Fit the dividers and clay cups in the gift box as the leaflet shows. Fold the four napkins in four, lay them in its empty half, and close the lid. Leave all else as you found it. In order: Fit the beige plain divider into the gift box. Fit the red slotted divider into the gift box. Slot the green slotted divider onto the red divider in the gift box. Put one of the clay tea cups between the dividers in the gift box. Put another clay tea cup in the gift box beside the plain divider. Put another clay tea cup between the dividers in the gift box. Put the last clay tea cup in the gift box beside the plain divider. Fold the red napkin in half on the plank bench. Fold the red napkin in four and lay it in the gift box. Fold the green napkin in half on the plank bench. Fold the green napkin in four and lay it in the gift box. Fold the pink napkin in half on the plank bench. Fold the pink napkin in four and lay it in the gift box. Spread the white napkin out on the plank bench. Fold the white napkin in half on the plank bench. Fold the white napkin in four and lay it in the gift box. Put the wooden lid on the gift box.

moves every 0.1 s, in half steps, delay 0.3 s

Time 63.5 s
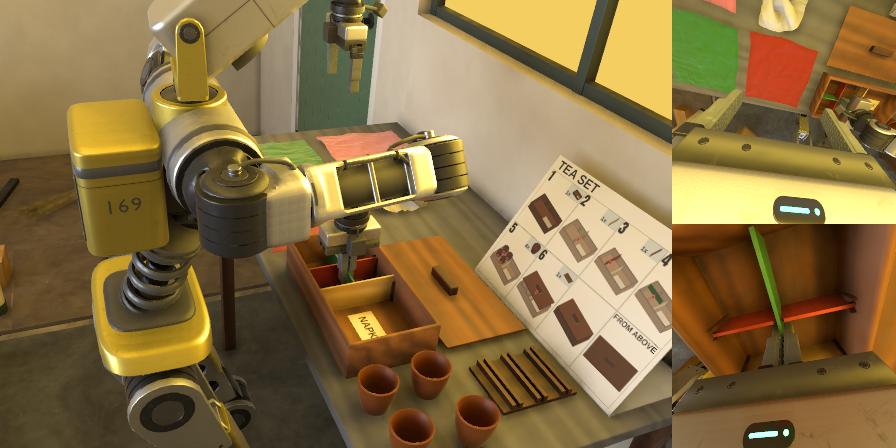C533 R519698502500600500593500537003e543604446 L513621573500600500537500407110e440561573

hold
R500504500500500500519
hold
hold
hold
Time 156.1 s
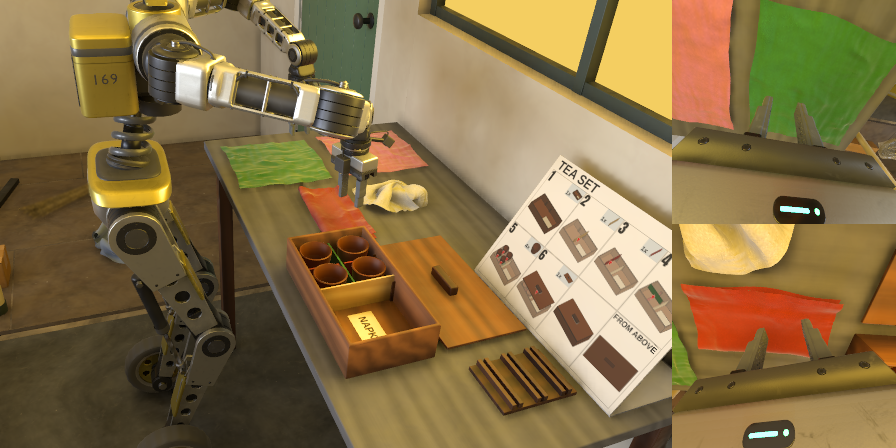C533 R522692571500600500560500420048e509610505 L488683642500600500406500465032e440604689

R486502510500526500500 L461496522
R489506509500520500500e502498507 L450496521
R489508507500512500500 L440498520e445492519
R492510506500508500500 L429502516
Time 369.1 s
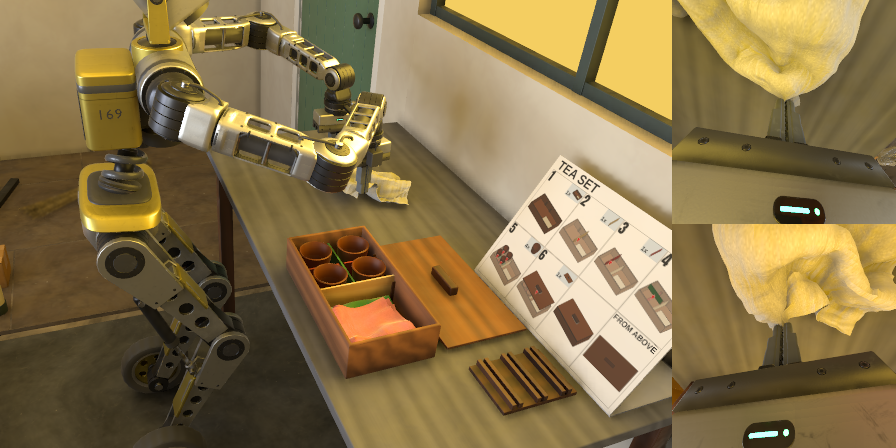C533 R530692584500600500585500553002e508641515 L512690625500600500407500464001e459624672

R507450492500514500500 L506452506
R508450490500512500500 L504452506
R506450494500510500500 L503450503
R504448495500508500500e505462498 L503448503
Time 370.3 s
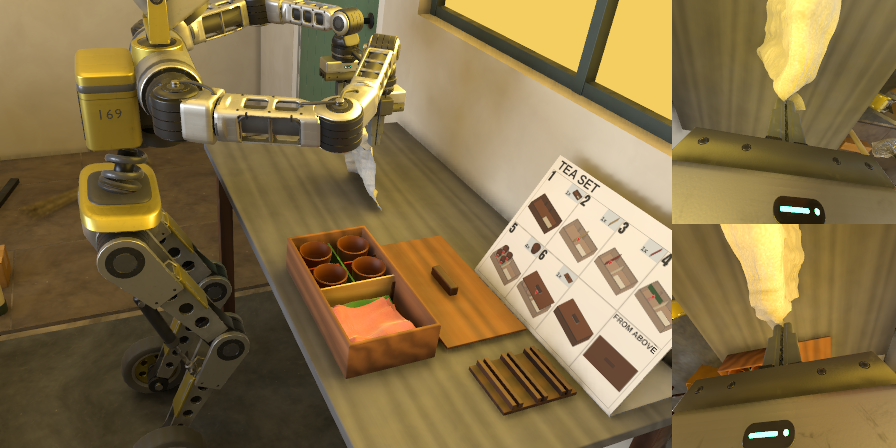C533 R534657580500600500593500537002e511619513 L515657628500600500407500464001e458609672

R502470501e497478503 L502470501
R503482499e497484501 L502482501
R500492500e498490499 L502492501
L500498500
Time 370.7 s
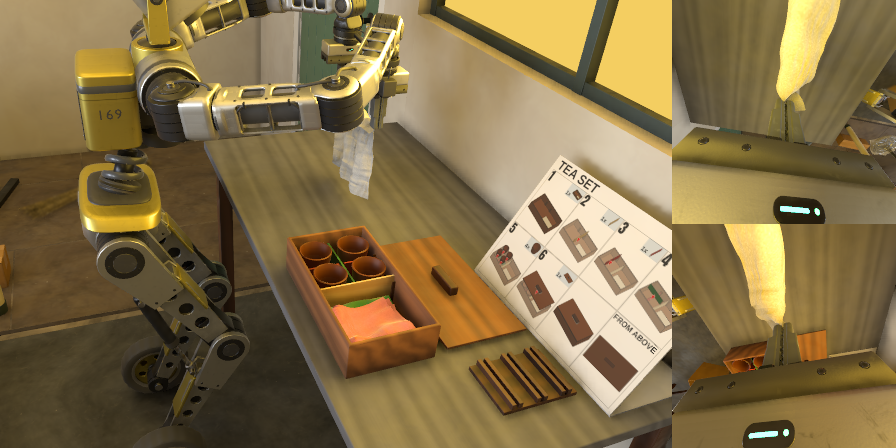C533 R534647580500600500593500537002e510610514 L515647628500600500407500464001e458603670

hold
hold
hold
hold
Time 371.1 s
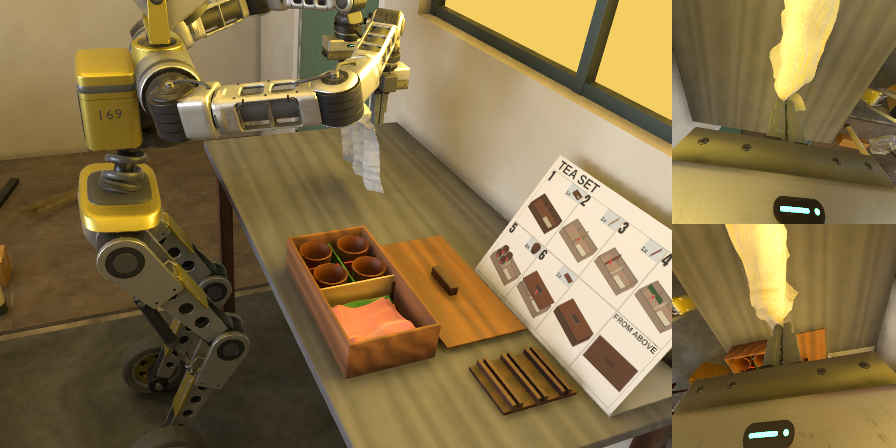C533 R534646580500600500593500537002e509607514 L515645628500600500407500464001e458602669

hold
hold
hold
hold
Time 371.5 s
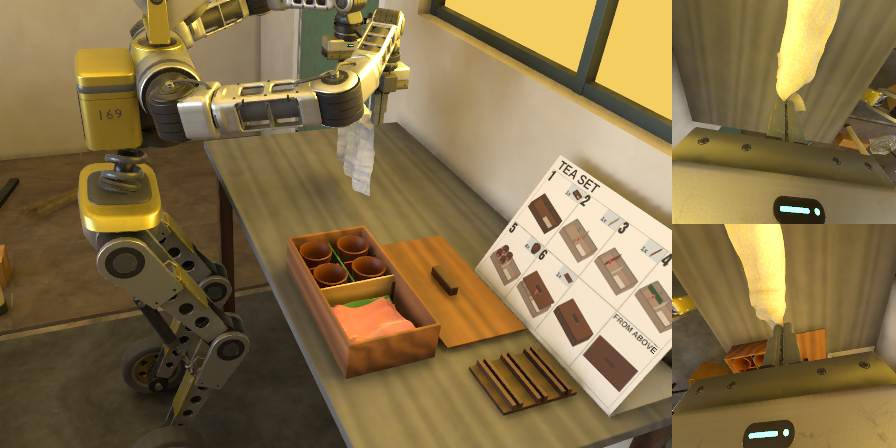C533 R534646580500600500593500537002e509607514 L515645628500600500407500464001e458602669

hold
hold
hold
hold
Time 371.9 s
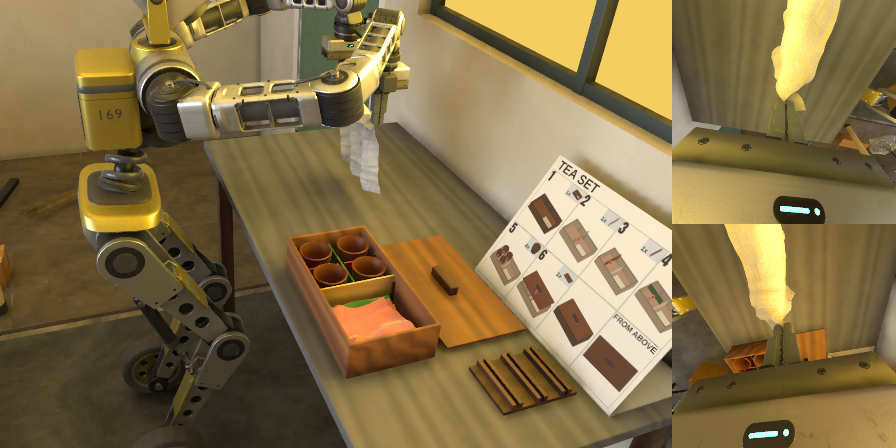C533 R534646580500600500593500537002e509607514 L515645628500600500407500464001e458602669

hold
hold
hold
hold
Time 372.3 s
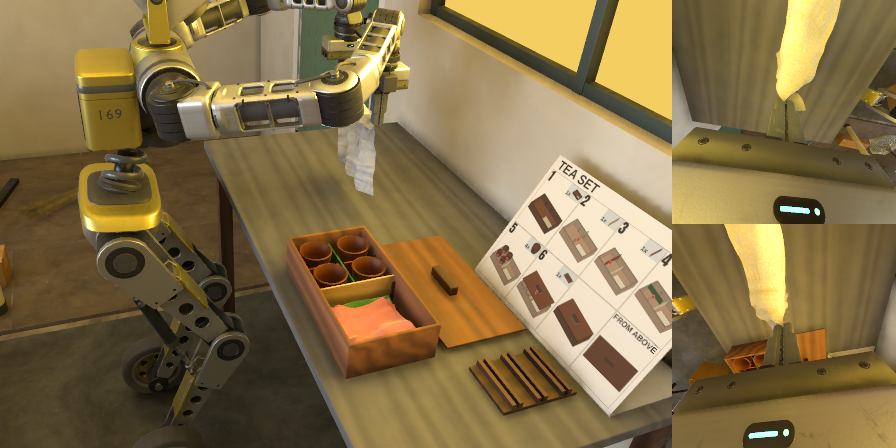C533 R534646580500600500593500537002e509607514 L515645628500600500407500464001e458602669

hold
hold
hold
hold
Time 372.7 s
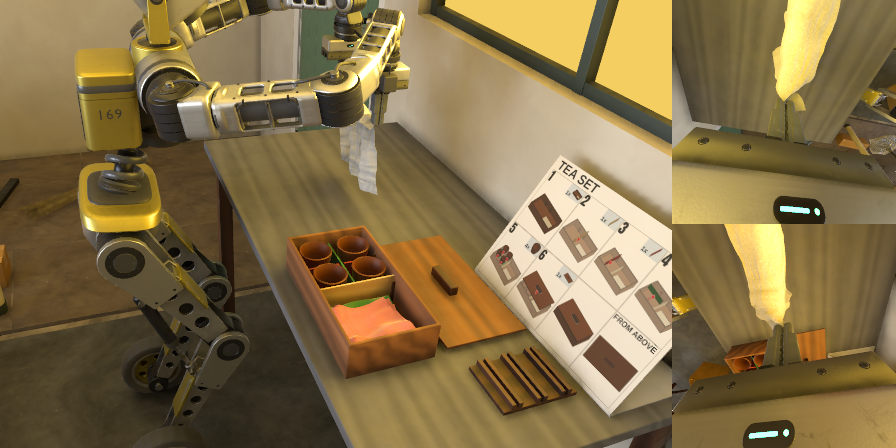C533 R534646580500600500593500537002e509607514 L515645628500600500407500464001e458602669

hold
hold
hold
hold
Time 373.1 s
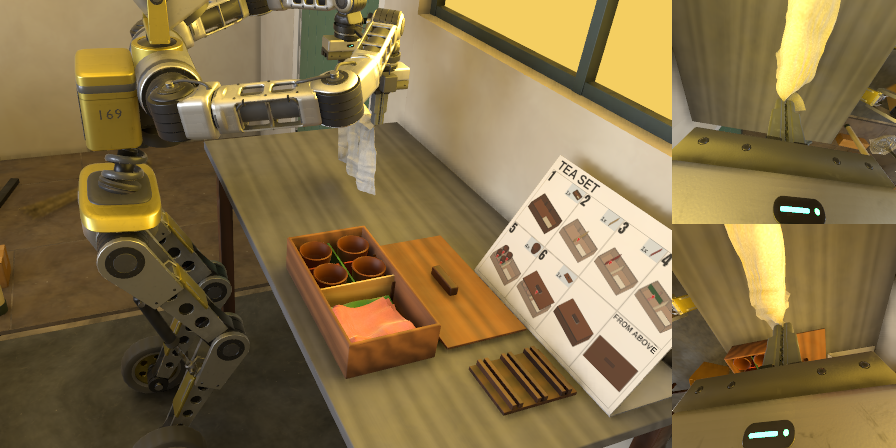C533 R534646580500600500593500537002e509607514 L515645628500600500407500464001e458602669

hold
hold
hold
hold
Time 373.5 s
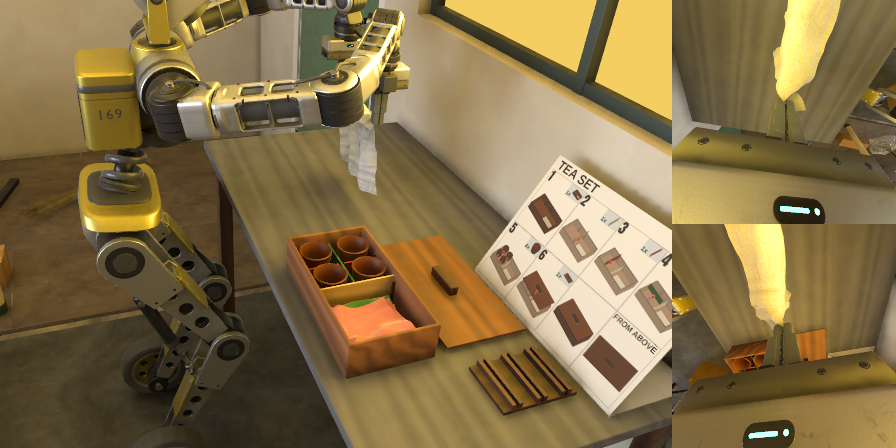C533 R534646580500600500593500537002e509607514 L515645628500600500407500464001e458602669

hold
hold
hold
hold
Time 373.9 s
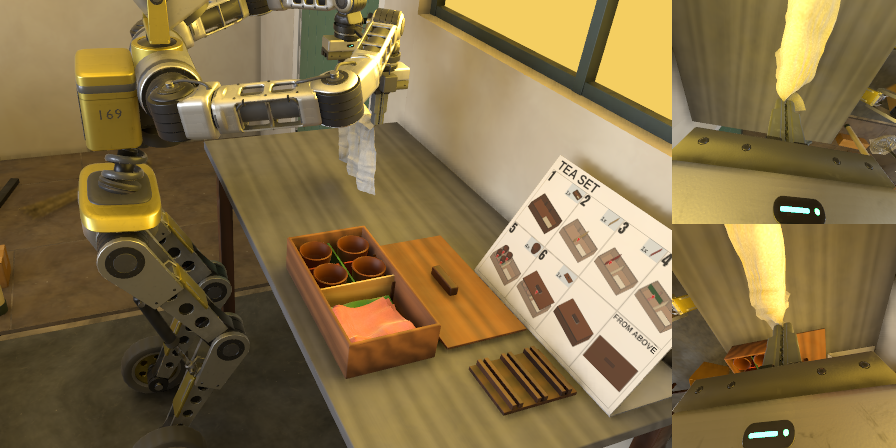C533 R534646580500600500593500537002e509607514 L515645628500600500407500464001e458602669

hold
hold
hold
hold
R501502498 L499502502
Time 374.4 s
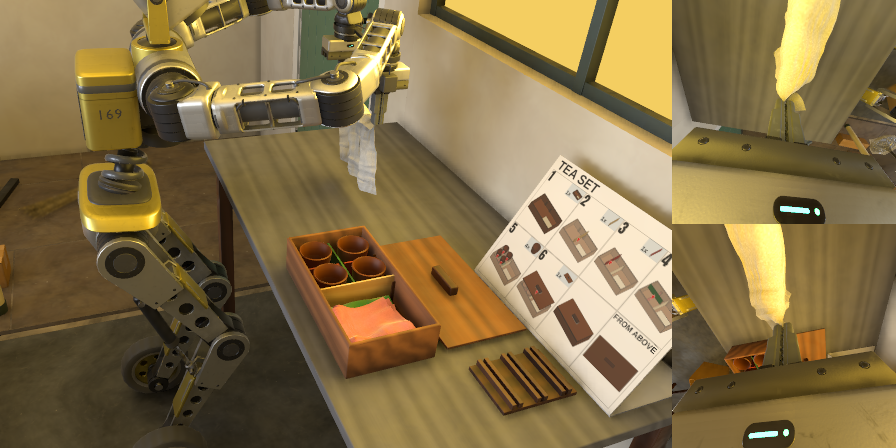C533 R534646580500600500593500537002e509607514 L515645628500600500407500464001e458602669

R501506496 L499508504
R502512494 L496514505
R501518492 L494518504
R499522491 L494524506
R499526489500502500500 L494528506
R496528488 L488530504
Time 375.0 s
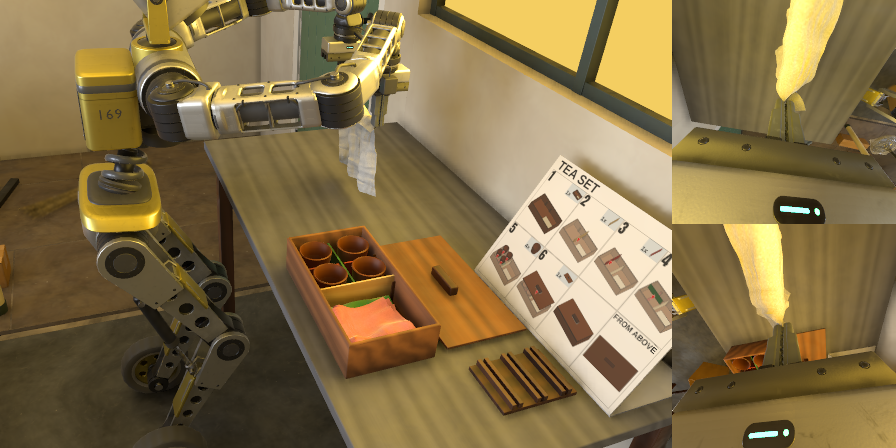C533 R534648579500600500593500537002e510609513 L515647629500600500407500464001e457603671

R490530486 L484530503
R484532484 L478532501501498498500
R480534485 L473536497
R474536483 L470536494
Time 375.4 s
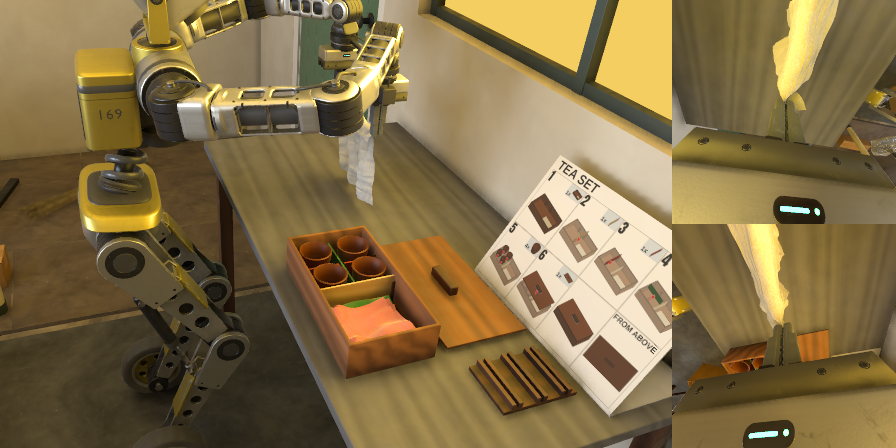C533 R533653577500600500593500537002e510612509 L513653629500600500407500464001e456606674

R472536482 L470536494
R470536483 L467536493
R470536483 L465536492
R468536483 L465536492e490506511
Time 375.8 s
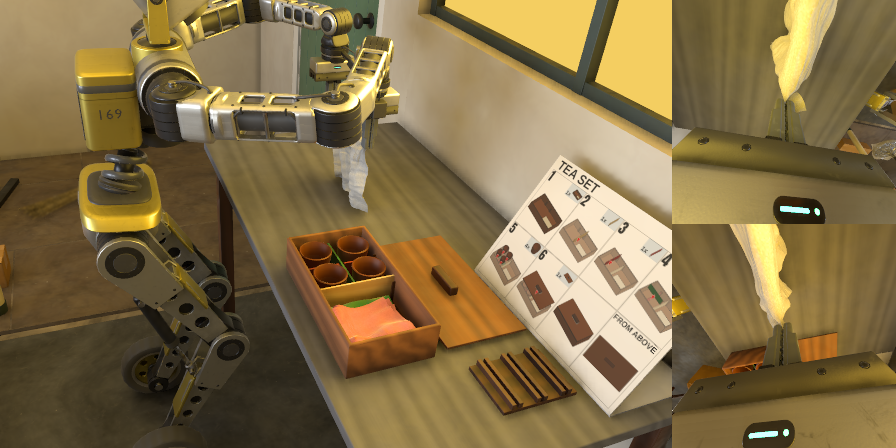C533 R529660575500600501593500536002e509614506 L508660628501600500407501463001e454609676

R467536480 L463536489
R467536480 L463536489
R466536482 L463536491
R466536482 L463536491
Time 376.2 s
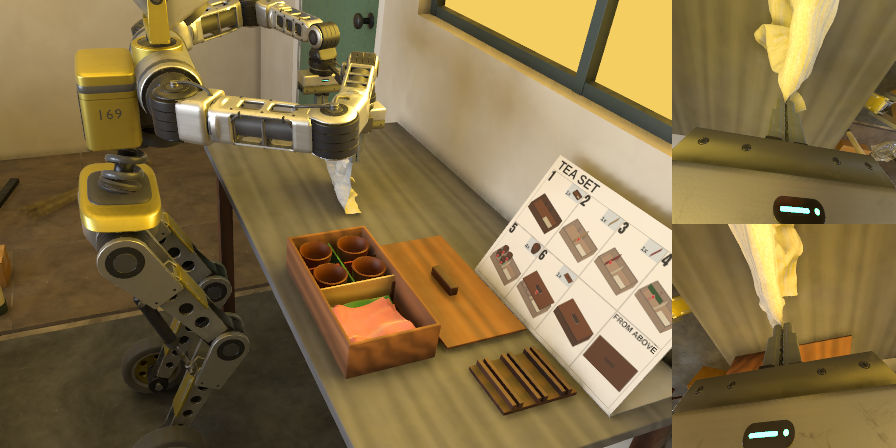C533 R522668572500600501593500536002e508618501 L501668625501600499407501463001e452612679

R465536479 L461536491
R464534481 L462536489
R464534481 L462534489
R462532481 L459532490
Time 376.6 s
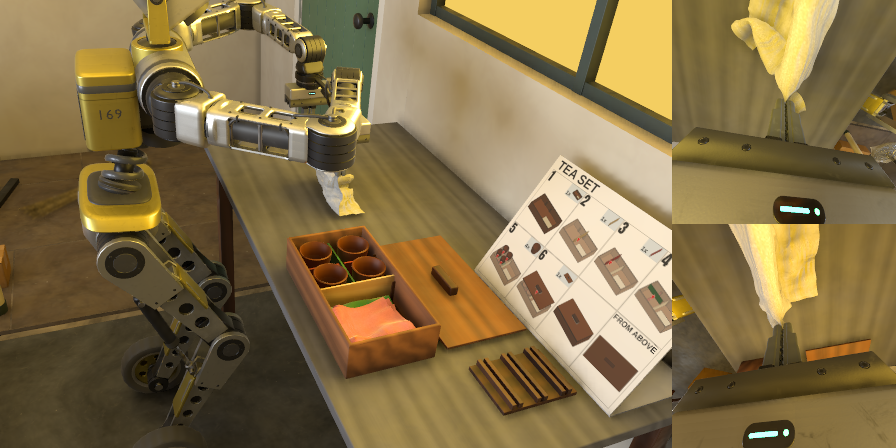C533 R514675569500600501593500536002e507622497 L493675622501600499407501463001e450615681

R461530478 L458530488
R461528478 L458528488
R460528480e494506487 L456528487
R460528480 L455530489
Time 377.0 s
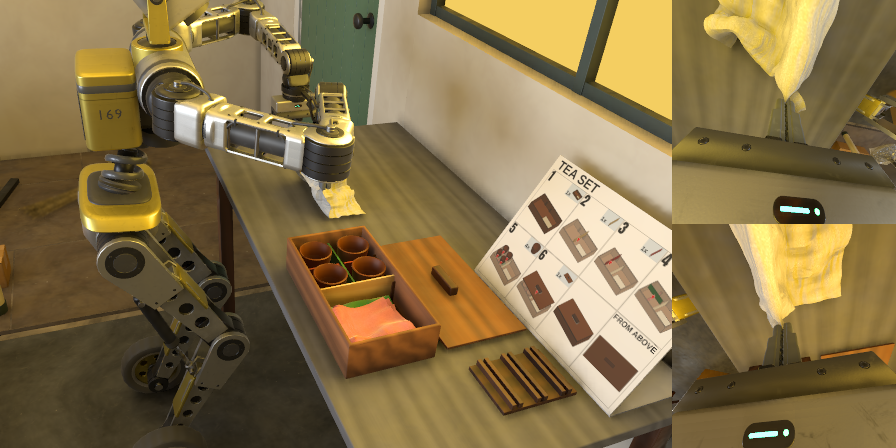C533 R506682566500600501593500536002e506625493 L485683619501600499407501463001e450618682

R460528480 L458528488
R460528480 L458528488
R460528480 L458528488e506508496
R462526481 L459526490e504512495
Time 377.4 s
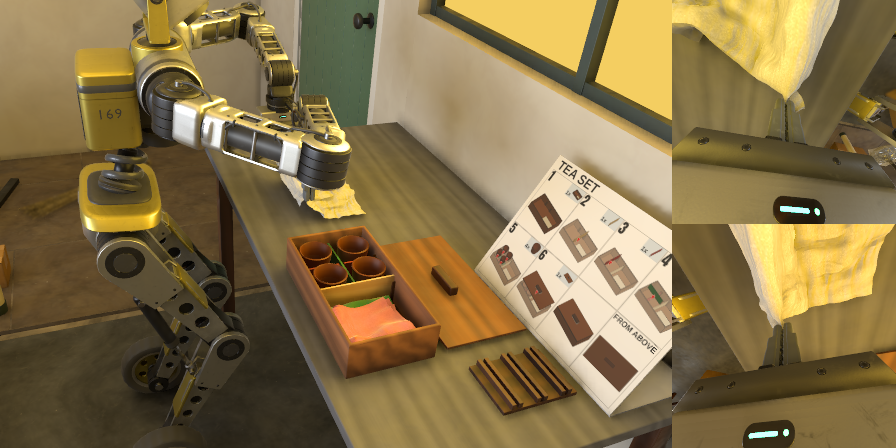C533 R497688562500600501593500536002e504627490 L476689615501600499407501463001e450622682

R464522481 L462522489e506512496
R470518483 L465518490e507512492
R474516485 L473516493
R485508488 L480510497
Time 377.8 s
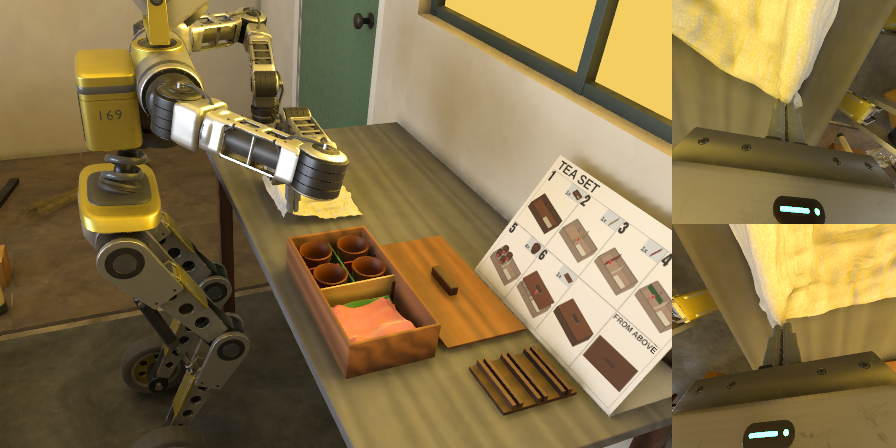C533 R487695559500600501593500536002e503632488 L466695611501600499407501463001e451625681

R490506492 L485508499
R496504494
hold
hold
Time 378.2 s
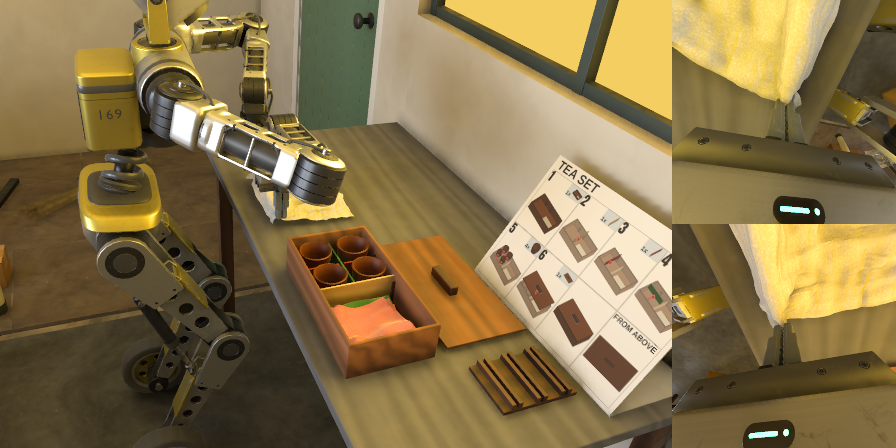C533 R482697556500600501593500536002e502633487 L461698609501600499407501463001e452628680

hold
R501504496 L499504504
R499508496 L497506503
R498512495 L495512502
R498516495 L495516502501502503500
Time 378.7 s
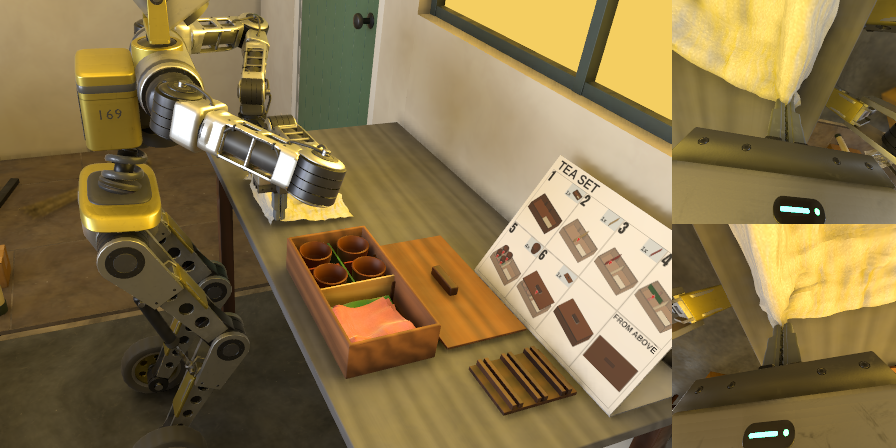C533 R482698556500600501593500536002e502634487 L461698609501600499407500463001e452628680

R498520495 L495518502
R498520495496500499500 L496518501504500501500
R499514496 L496514501
R501510496 L497510503
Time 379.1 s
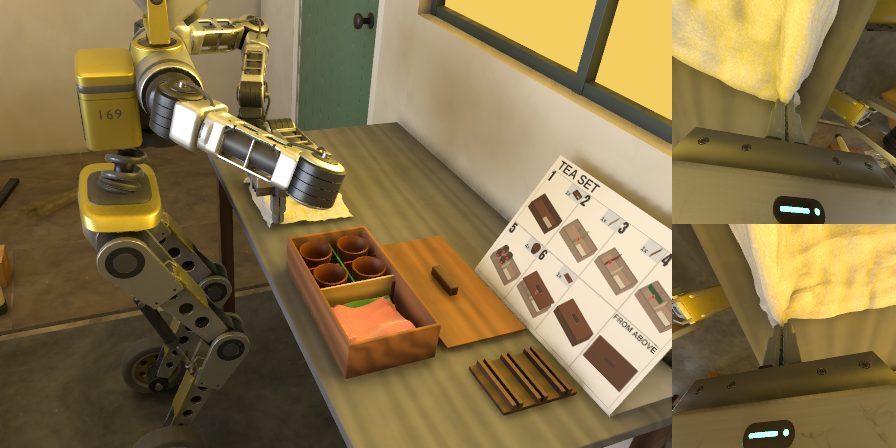C533 R481700556500600501593500536002e502635487 L460700609500600499407500463001e452629679

R501506498
L499502504
hold
hold
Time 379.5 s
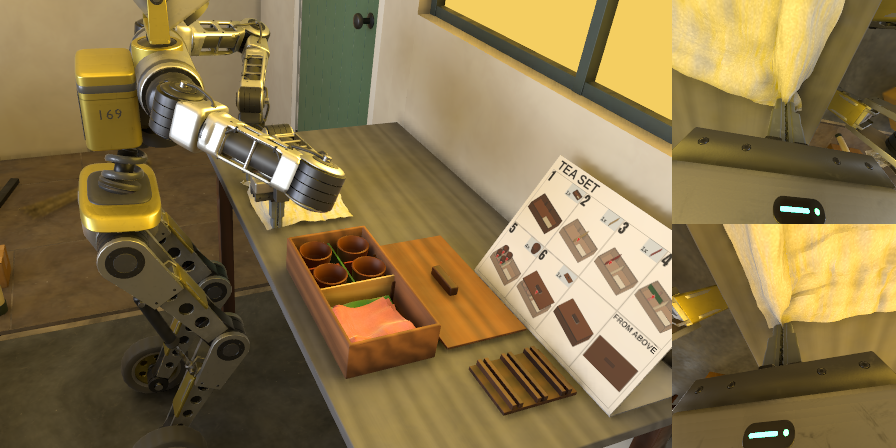C533 R480703556500600500593500537002e502637488 L460703609500600500407500464001e452631678

R499500496498500499510 L496500501502500501510
R496500494498500499516 L494500500502500501517
R493500495 L492500499
R494500498500500500524 L492500497500500500508
R494500498 L494500498
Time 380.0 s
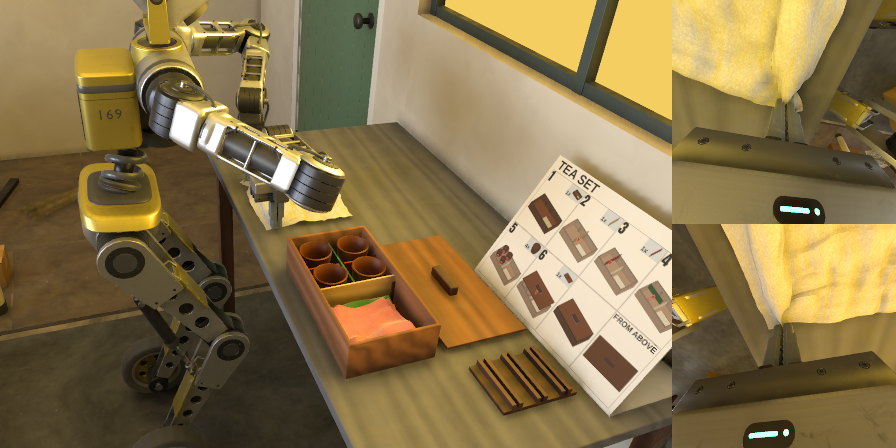C533 R480704556500600499593500537002e502637488 L459703609500600500407500463009e452632678

R492500497 L494500498
hold
hold
hold
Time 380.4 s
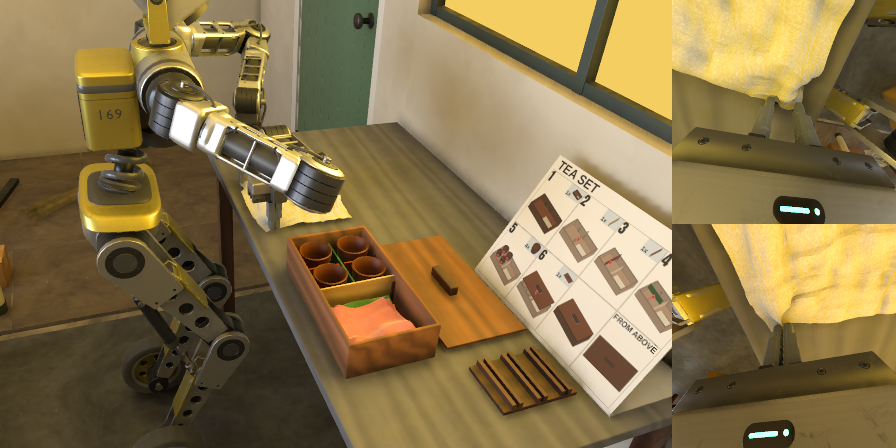C533 R478704555500600499593500537019e501637488 L457703608500600500407500463026e453632678

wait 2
R498498499 L498500499
R496496499 L494498498
R494490498502500501500 L492492497
R495484496 L494482498
R496472499 L496472499
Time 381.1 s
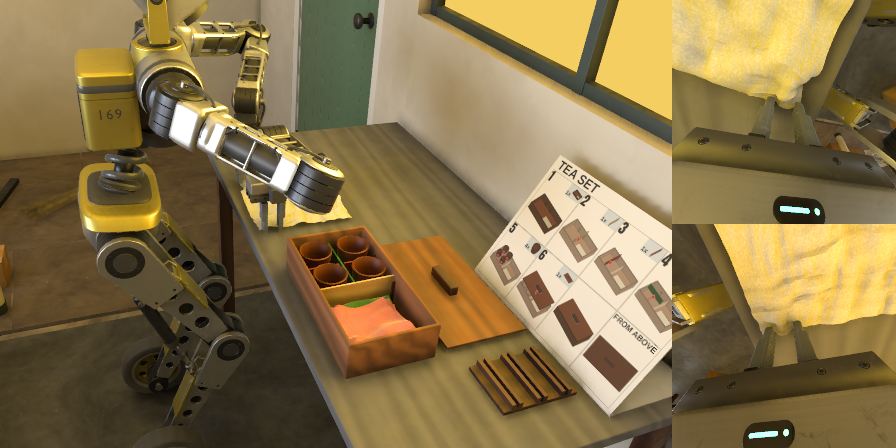C533 R478704555500600499593500537026e501637488 L457703608500600501407500463026e453632678

R500464500 L502464501
R513464506 L515462505
R526468511499500502506 L531464509500500500484
R542476519e509474505 L549472511
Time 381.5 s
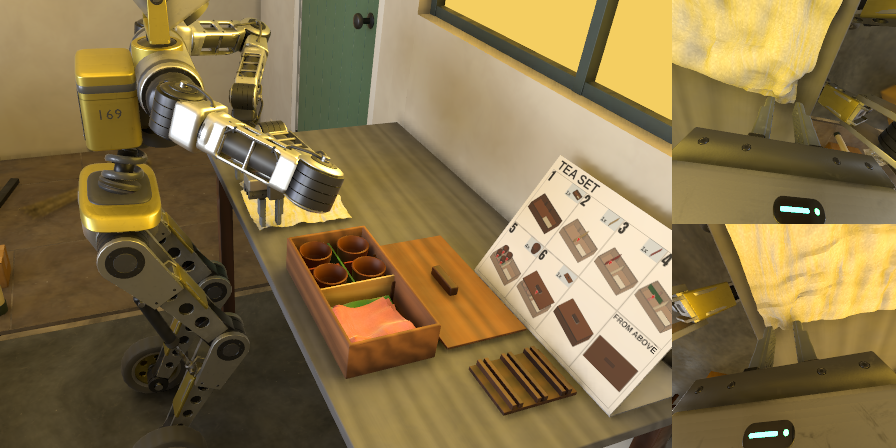C533 R477700554500600500593500537026e501636487 L456700608500600501407500463026e453630678

R555482525500500500500 L564478511
R562486530 L573482515
R564490530 L577484516
R564494529 L578486514e508484494
